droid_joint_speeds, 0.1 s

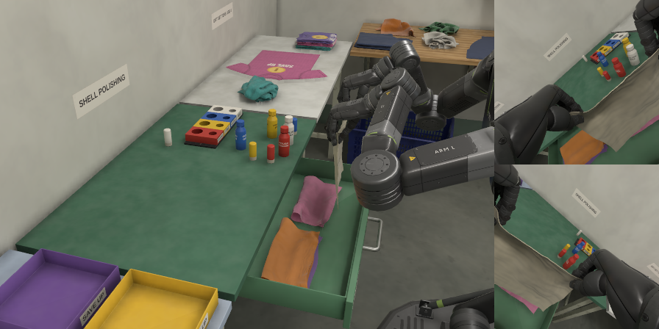R joints 34 32 -17 136 27 -103 32, 442 -200 975, 21 2 -98, 97 9 21, 0, tips 15 42 125, 22 52 126, 4 51 126, -13 47 122, -27 49 110. L joints 74 20 -72 123 29 -104 77, 444 0 975, 21 -2 -98, -97 10 -21, 0, tips 16 -42 125, 22 -54 126, 4 -52 127, -13 -47 122, -28 -49 110. Torso joints 271. Base. Camera 327 1164 1553, 27 -83 -50, -95 -30 -1

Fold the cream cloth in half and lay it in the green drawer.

[0.00, 0.00, 0.00, 0.00, 0.00, 0.00, 0.00, 1.00, 0.000, 0.000, 0.000, 0.000, 0.000, 0.000, 0.000, 0.000, 0.000, 0.000, 0.000, 0.000, 0.000, 0.000, 0.000, 0.00, 0.00, 0.00, 0.00, 0.00, 0.00, 0.00, 1.00, 0.000, 0.000, 0.000, 0.000, 0.000, 0.000, 0.000, 0.000, 0.000, 0.000, 0.000, 0.000, 0.000, 0.000, 0.000, 0.000, 0.000, 0.000, 0.00]
